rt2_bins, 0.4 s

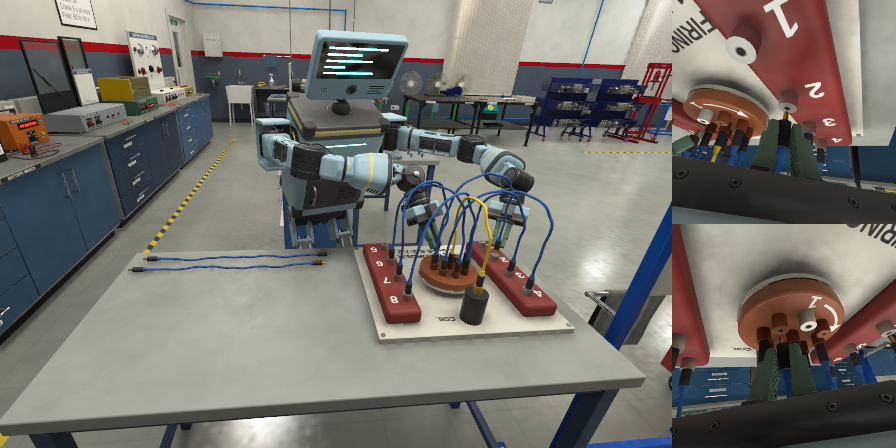R 625 79 126, 60 13 -79, -21 98 -1, 14. L 678 277 118, 36 -52 -78, 82 57 -1, 14. Base. Camera 1300 -547 604, -82 37 -44, 40 92 3

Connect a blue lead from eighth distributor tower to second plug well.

0 128 129 125 128 128 128 254 128 128 125 128 128 128 254 128 128 128
